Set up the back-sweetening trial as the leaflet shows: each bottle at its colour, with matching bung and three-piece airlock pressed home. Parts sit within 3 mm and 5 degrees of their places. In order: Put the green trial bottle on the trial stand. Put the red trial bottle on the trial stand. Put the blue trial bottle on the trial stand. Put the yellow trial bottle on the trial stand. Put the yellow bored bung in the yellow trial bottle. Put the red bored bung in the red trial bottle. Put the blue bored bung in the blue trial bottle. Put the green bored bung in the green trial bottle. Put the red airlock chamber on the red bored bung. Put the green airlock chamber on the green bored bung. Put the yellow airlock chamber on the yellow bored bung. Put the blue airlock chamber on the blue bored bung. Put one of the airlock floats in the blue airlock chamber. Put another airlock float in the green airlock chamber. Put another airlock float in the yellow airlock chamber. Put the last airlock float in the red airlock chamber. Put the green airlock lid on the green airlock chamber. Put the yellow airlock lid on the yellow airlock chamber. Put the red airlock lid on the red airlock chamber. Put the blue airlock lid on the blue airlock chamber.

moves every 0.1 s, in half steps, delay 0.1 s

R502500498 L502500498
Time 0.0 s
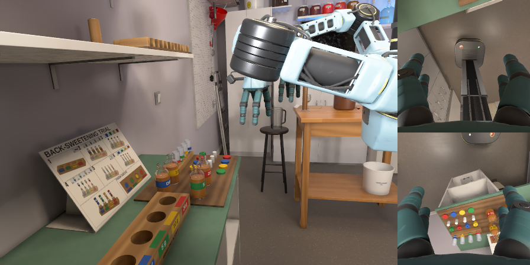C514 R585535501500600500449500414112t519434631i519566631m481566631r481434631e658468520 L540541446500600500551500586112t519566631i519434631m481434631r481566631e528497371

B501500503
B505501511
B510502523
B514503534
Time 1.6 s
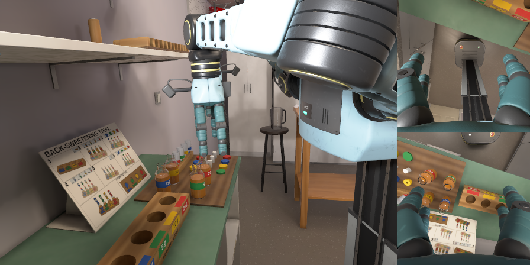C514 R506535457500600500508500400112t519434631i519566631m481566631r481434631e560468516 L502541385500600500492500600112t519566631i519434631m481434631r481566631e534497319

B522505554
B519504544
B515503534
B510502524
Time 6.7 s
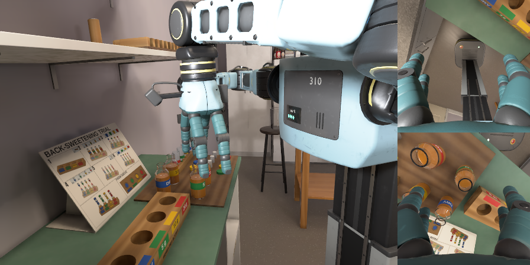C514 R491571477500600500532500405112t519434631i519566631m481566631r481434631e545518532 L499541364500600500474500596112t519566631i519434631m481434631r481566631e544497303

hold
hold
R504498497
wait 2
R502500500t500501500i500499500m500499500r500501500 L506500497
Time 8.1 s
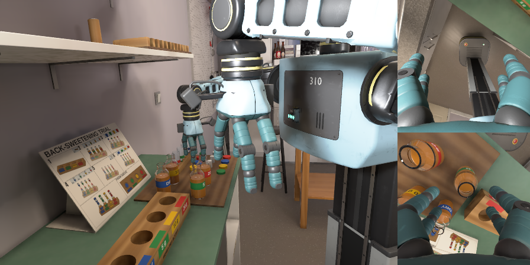C514 R491580477500600500532500405070t519458631i519544631m481544631r481456631e543518531 L516541348499600500474499596112t519566631i519434631m481434631r481566631e561501290

R504504499i500496500m500496500r500504500 L544498463
Rt500508499i500488499m500488499r500512499
Rt500501500i500497500m500497500r500503500
hold
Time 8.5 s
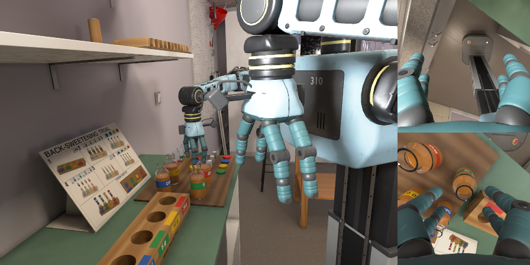C514 R491581476500600500532500405057t519463631i519537631m481537631r481463631e544518531 L523540342500600500474500596112t519566631i519434631m481434631r481566631e571504285

hold
hold
L504500499
hold
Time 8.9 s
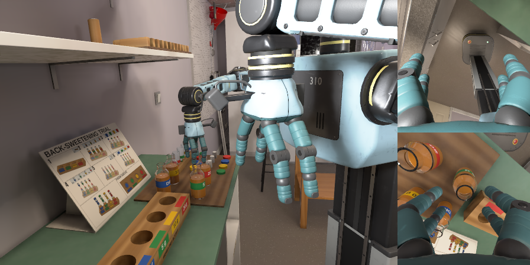C514 R491581476500600500532500405061t519461631i519538631m481538631r481462631e544518531 L523540342500600500474500596112t519566631i519434631m481434631r481566631e571504285

L504500499
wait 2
R504522499
R506546497
R506564497 L504500499
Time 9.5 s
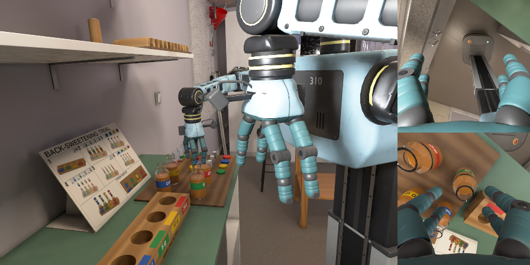C514 R491583476500600500532500405061t519461631i519539631m481539631r481461631e543518531 L523541342500600500474500596112t519566631i519434631m481434631r481566631e571504285

R504570497
R504570499
R504568499t500505500i500495500m500495500r500505500
R504562499
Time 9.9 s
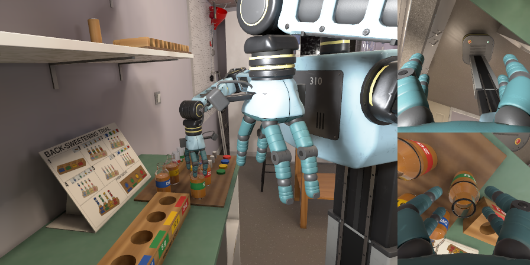C514 R492594476501600500532500405061t519461631i519539631m481539631r481462631e541518531 L524541342500600500474500596112t519566631i519434631m481434631r481566631e572504285

R504550499t500505500
R502532500t500505500i500495500m500495500r500505500
Rt500505500i500495500m500495500r500505500
Rt500505500i500495500m500495500r500505500
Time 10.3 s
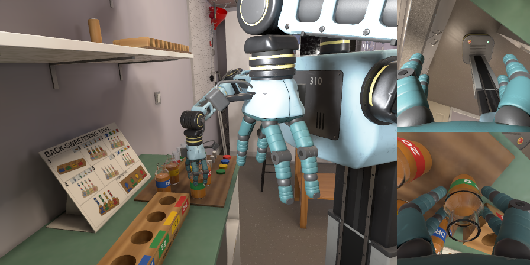C514 R492602476500600500532500405049t519468631i519533631m481533631r481467631e538520530 L524541342500600500474500596112t519566631i519434631m481434631r481566631e572504285

Rt500505500i500495500m500495500r500506500
Rt500501500i500494500m500494500r500506500
Ri500499500m500499500r500506500
Rt500505498i500493498m500493498r500506498
Rt500513497i500483495m500483495r500516495
